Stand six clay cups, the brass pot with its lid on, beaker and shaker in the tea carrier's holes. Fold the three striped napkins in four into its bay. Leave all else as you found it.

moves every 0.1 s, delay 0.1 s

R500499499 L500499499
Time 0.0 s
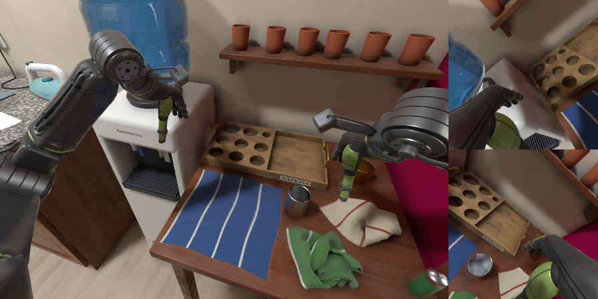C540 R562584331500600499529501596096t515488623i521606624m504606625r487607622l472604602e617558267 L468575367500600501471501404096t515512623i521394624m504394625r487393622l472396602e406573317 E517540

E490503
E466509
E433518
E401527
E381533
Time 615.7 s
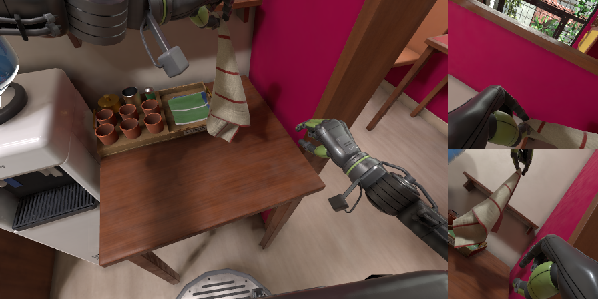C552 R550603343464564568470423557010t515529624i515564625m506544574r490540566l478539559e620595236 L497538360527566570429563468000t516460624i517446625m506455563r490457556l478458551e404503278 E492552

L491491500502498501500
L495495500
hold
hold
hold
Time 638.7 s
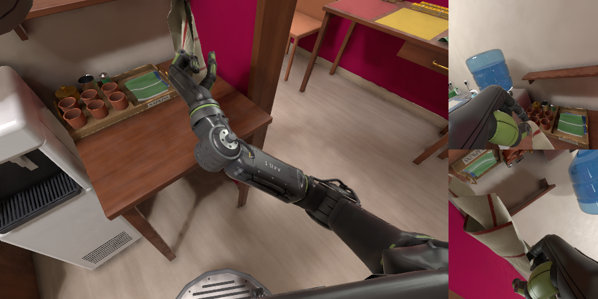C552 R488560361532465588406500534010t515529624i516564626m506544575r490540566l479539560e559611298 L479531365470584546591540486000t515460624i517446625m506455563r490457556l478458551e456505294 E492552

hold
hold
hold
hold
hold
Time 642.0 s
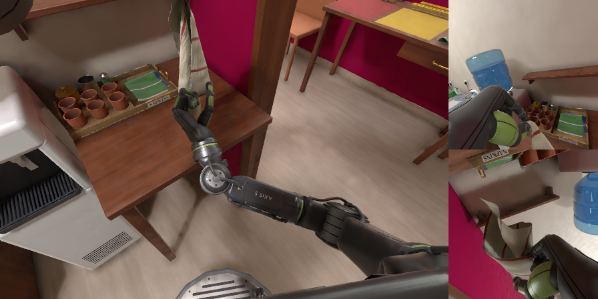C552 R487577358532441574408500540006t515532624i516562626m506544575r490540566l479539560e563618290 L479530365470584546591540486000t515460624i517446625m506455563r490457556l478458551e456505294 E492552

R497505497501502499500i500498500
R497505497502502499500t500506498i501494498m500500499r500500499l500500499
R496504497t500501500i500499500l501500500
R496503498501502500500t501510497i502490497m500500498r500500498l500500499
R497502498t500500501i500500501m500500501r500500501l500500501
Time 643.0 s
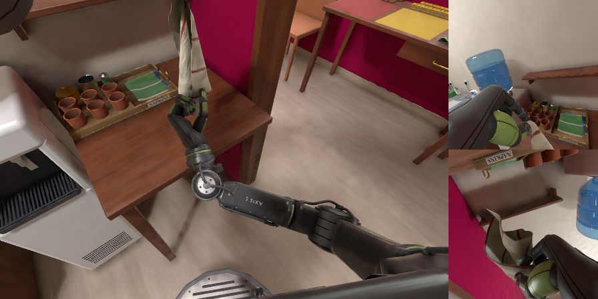C552 R485580357535439571410500544000t515540623i517553624m506544572r490540565l479539558e560619288 L479530365470584546591540486000t515460624i517446625m506455563r490457556l478458551e456505294 E492552

Rt503520491i504480490m500500497r500500497
R499499499t502514495i503485494m500500497r500500497l501501498
Rt503513495i502489495m500500497l501501498
Rt504513496i501491497m500500497r500500497l500500498
Rt504512496m500500497l500500498
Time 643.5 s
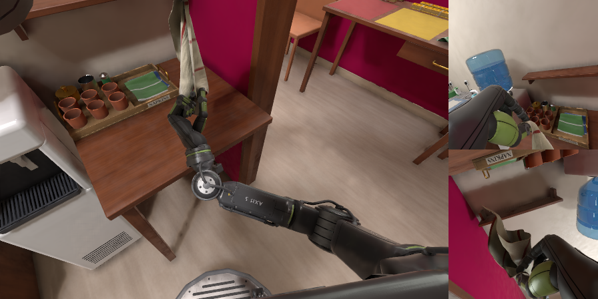C552 R485580357535439571410500544000t512539623i518550623m506544567r490540560l479540554e559619288 L479531365470584546591540486000t515460624i517446625m506455563r490457556l478458551e456505294 E492552

Ri501492497m500500497r500501497l500500498
Rm500500497l500501498
hold
Rm500501498r499501499l500501499
Rl500501499
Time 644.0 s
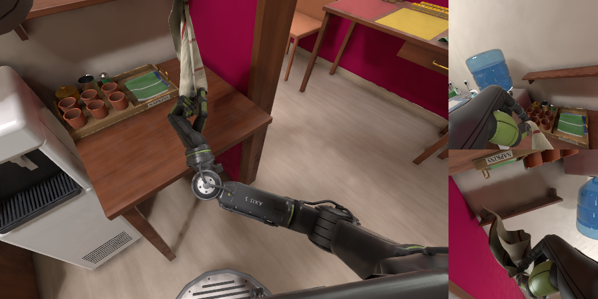C552 R485580357535439571410500544000t512539623i518549623m506545563r490542557l478541551e559619288 L479531365470584546591540486000t515460624i517446625m506455563r490457556l478458551e456505294 E492552

Rt505512496i501493497r500501499
Rr500501499
R500498497499499500500 L498499499499502501500
R501497496497498500500r500501499 L497500500499505501500e491501503
R502496494495497500500 L495500500498508502500e483503505
R502496492493496500500 L493501501496510503500e480505506
R502495490491495500500 L492502502496512504500e477505505
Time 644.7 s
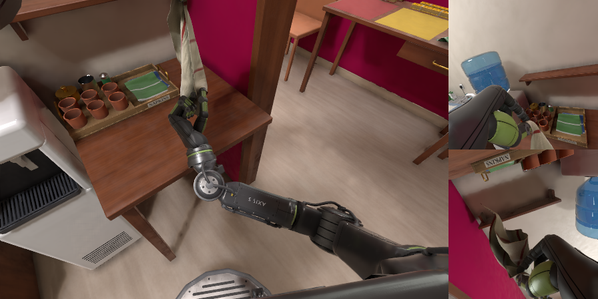C552 R485580356532443575409502541000t512539623i518549623m506545563r490543556l478541551e562619287 L478531365472584546588542477000t515460624i517446625m506455563r490457556l478458551e450506295 E492552

R503494489490494500500 L491502503496514505500e476501501
R504493489489494500500 L491502503495515505500e477495496
R503493489489494499500 L491502503495515504500e478494495
R503493489490494500500 L492503503495515504500
R503492490490494500500 L491503503495515505500
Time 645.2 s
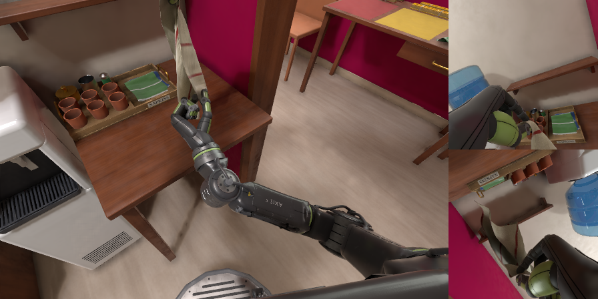C552 R487577351523459588405510529000t512539623i518549623m506545563r490543556l478541551e567619287 L474533368477586545575546452000t515460624i517446625m506455563r490457556l478458551e437505294 E492552

R502491491489495500500 L491503503495515505500
R502491491489495500500 L492503503495514504500
R502492491489494500500e505490513 L492504503495514504500
R502492492489494500500 L491504503495515505500
R501492492489494500500 L491505504495515505500
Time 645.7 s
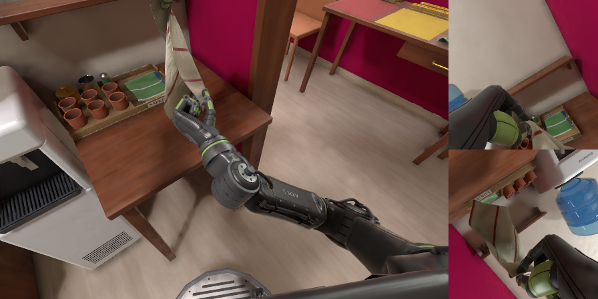C552 R488574347513477597402514516000t512539624i518549623m506545563r490543556l478541551e569615292 L470536370480588542554546429000t515460624i517446625m506455563r490457556l478458551e425506292 E492552

R501492493490494500500t504512496 L492506504496515504500
R501493494490494500500 L492507503496515504500
R500494494489494500500 L492507503495515504500
R500494494489494500500 L492508503495515505500
R500494495489494500500 L492509503495514505500
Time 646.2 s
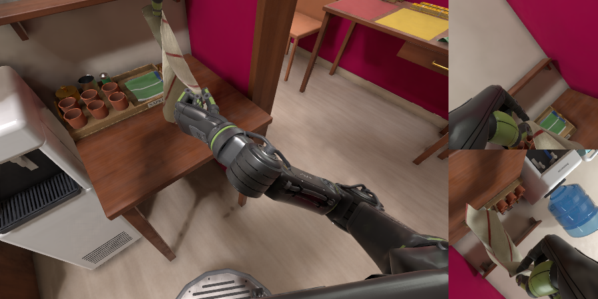C552 R488572344501497600401516502000t512538624i518549623m506545563r490543556l478541551e570609298 L466540372484591539528542414000t515460624i517446625m506455563r490457556l478458551e414510290 E492552

R500494495489494500500 L492509503495514504500
R500494495489495500500 L492509504495515504500
R499493496489495500500 L492509504496515504500
R499493496489494500500 L492510503496515504500
R499493497489494500500 L492510503495515505500
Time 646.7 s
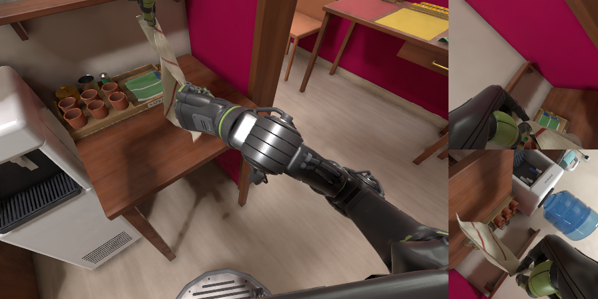C552 R487570342491517598402515488000t512538624i518549623m506545563r490543556l478541551e569603305 L461545375486593535500535406000t515460624i517446625m506455563r490457556l478458551e405515289 E492552

R499493497490494500500 L492510504495515505500
R499493497489494500500 L493510504495515505500
R499493497489494501500 L492510503495514505500e493507499
R498493498489494501500 L493511503496514504500e494507499
R497494499489494500500 L493510504496515504500
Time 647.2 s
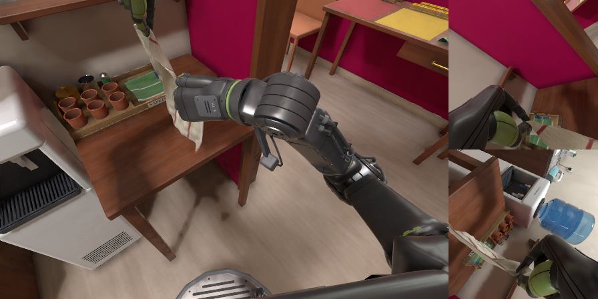C552 R486568340480536591404511474000t512539624i518549623m506545563r490543556l478541551e568598309 L457552377485595529471524407000t515460624i517446625m506455563r490457556l478458551e401520288 E492552

R497493500489494500500 L492511504495515505500
R497493501490494500500 L492511503495515505500
R496494501490494500500 L493511503495515505500
R496494501490494500500 L493511503495514505500
R497495501491495500500 L494510503496513504500
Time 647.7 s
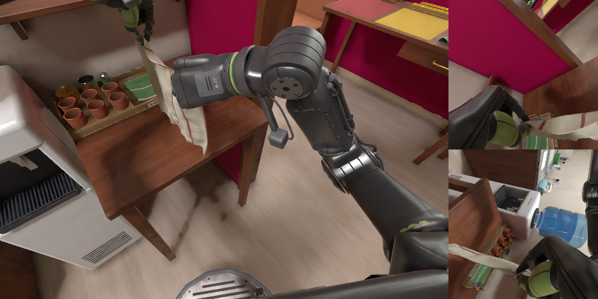C552 R483565340470553579408505462000t512539623i518549623m506545563r490543556l478541551e565592313 L453558379485596524445512417000t515460624i517446625m506455563r490457556l478458551e399526290 E492552

R498496500492496500500 L495508502497511503500
R498497500495497500500 L497505501498507503500
R499497500497498500500 L499502500499504502500
L500501499499502501500
hold
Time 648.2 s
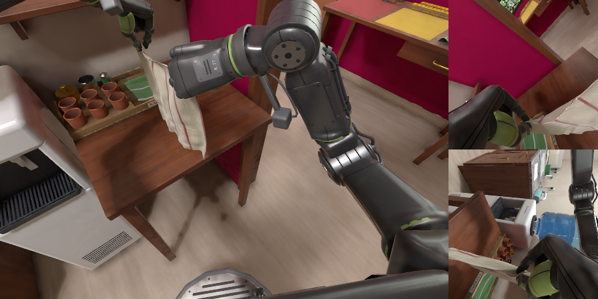C552 R482564341466562571410501456000t511539623i518549623m506545563r490543556l478541551e564590315 L451562381483596522433505426000t515460624i517446625m506455563r490457556l478458551e400529291 E492552

hold
hold
hold
hold
L502498499
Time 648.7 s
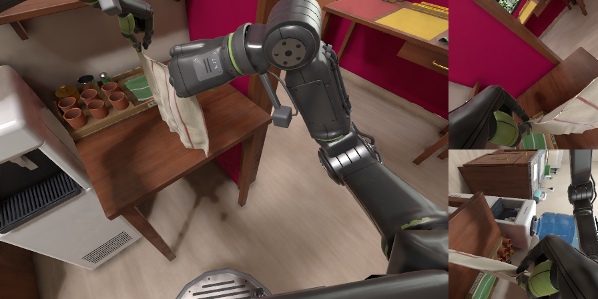C552 R482564341466562571410501456000t511539623i518549623m506545563r490543556l478541551e564590315 L451562381483596522433505426000t515460624i517446625m506455563r490457556l478458551e400529291 E492552

hold
hold
hold
hold
hold
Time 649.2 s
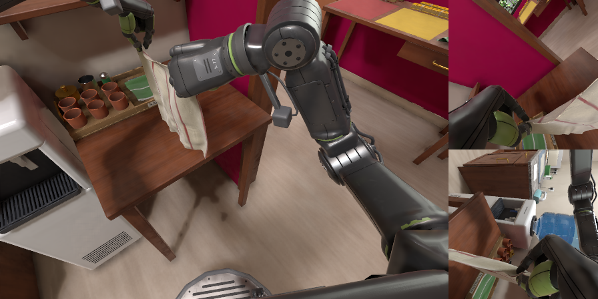C552 R482564341466562571410501456000t511539623i518549623m506545563r490543556l478541551e564590315 L451562381483596522433505426000t515460624i517446625m506455563r490457556l478458551e400529292 E492552

hold
R501500499 L501500499
R501501499
R501503500 L501502499
R501504500 L502503500
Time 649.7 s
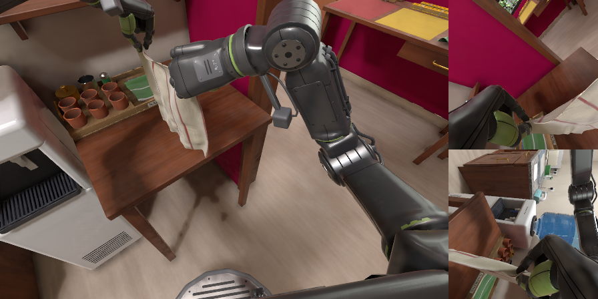C552 R482565341466562571410501456000t511539623i518549623m506545563r490543556l478541551e564590314 L451563381483596522433505426000t515460624i517446625m506455563r490457556l478458551e400529292 E492552

R502505500 L502504501
R502507501 L502504501
R502509502 L502506501
R503510502 L503507501
R503509501500500501500 L503507501
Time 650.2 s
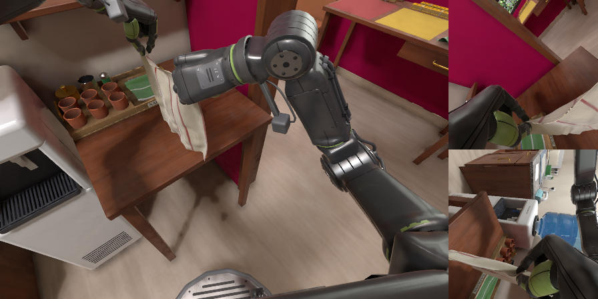C552 R483570342466562571410501456000t511539623i518549623m506545563r490543556l478541551e566594312 L452566382483596522433505426000t515460624i517446625m506455563r490457556l478458551e401531293 E492552

R502508501 L502505501e503500503
R501506501 L501504501
R501505500 L501502501
R501503500 L501502500
R501501500 L501500499
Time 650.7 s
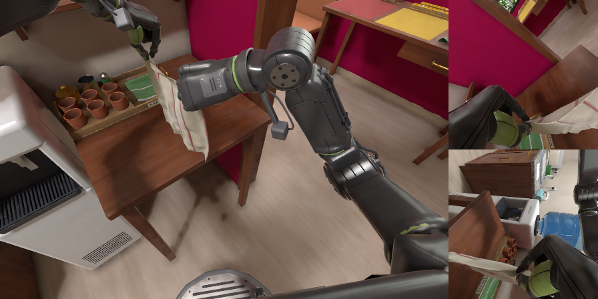C552 R483573343465561571410500456000t511539623i518549623m506545563r490543556l478541551e568597310 L453569383483596522433505426000t515460624i517446625m506455563r490457556l478458551e401531293 E492552

R501500499 L501500499
hold
hold
hold
hold
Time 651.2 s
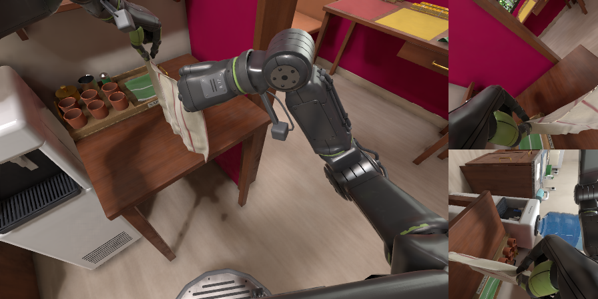C552 R483574343465561571410500456000t511539623i518549623m506545563r490543556l478541551e568597310 L453569383483596522433505426000t515460624i517446625m506455563r490457556l478458551e401531293 E492552

hold
hold
R500501500 L500500499
R500503500 L499502499
R499507500 L498506500500501501500
R497509500500500499500e496507496 L497508500
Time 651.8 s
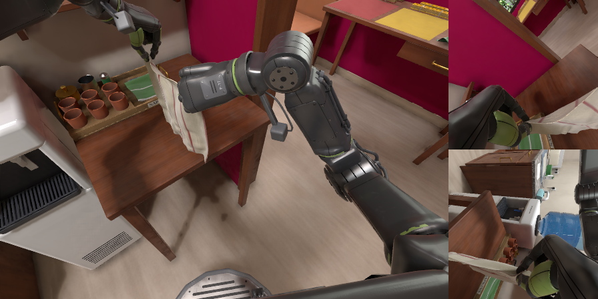C552 R483576343465561571410500456000t511539623i518549623m506545563r490543556l478541551e568598309 L452571383483596522433505426000t515460624i517446625m506455563r490457556l478458551e401532294 E492552

R494508498 L495508497501500499500
R492506495501500498500 L492506494502500498500
R490504491503500497500 L489504491502500497500
R488503489503500497500 L488502489502500497500
R488503489503500497500 L487503489503500497500
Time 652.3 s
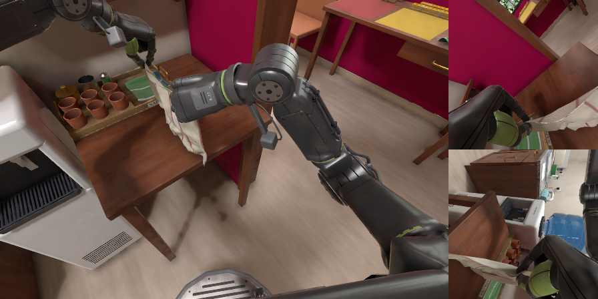C552 R478579341468561572410505456000t511539623i518549623m506545563r490543556l478541551e564599309 L448574380486596524433509427000t515460624i517446625m506455563r490457556l478458551e395535289 E492552

R488504489503500497500 L488504489503500496500
R487506489503500497500 L487506488502500496500
R487507488502500497500 L487507488502500497500e485506486
R487508488502500497500 L487508488502500497500e486505486
R487509488502500497500e493497502 L487508488502500497500
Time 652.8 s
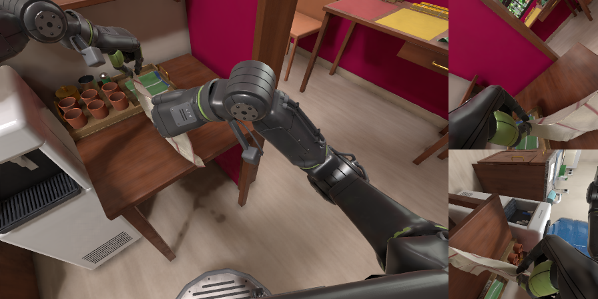C552 R471583335471559575411512457000t511539623i518549623m506545563r490543556l478541551e559600309 L441578375493595529433517427000t515460624i517446625m506455563r490457556l478458551e386539281 E492552

R487509488502500497500e497492506 L486509488502500498500
R487510488502500497500e499490507 L487510488502500498500
R488511489502500498500e499492506 L488510488502500498500
R488511489e496497502 L488510489502500498500
R489511489501500499500 L488512489
